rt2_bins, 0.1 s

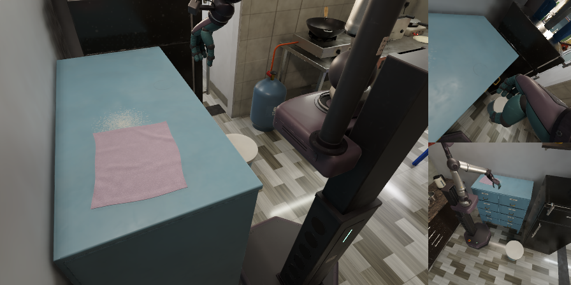R 350 313 1239, -8 -1 -100, 96 26 -8, 44, tips 15 17 124, 21 76 125, 4 77 125, -13 77 121, -27 79 109. Camera -372 610 1575, 68 -32 -66, -41 -91 2

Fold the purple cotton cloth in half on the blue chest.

0 116 142 127 128 127 138 137 128 128 128 128 128 128 128 128 128 128 128 128 128 128 128
